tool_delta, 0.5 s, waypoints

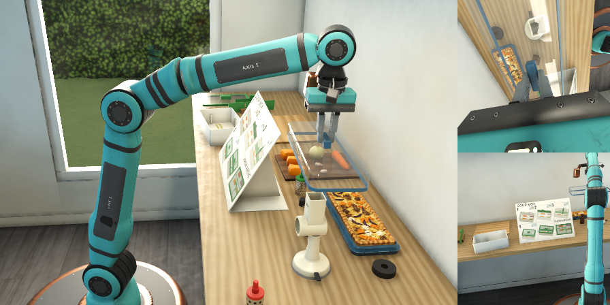R 244 425 990, 0 100 0, -100 0 -4, 18. Base. Camera 761, 0 43 90, 100 -1 0

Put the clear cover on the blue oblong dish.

R443370578501501497494 B500500500
